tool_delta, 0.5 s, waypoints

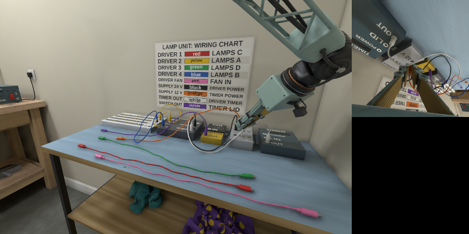R 275 216 619, -26 73 63, -92 0 -39, 12. Camera 1155, 0 29 96, 100 0 0

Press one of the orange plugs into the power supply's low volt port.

R500506514500499501489
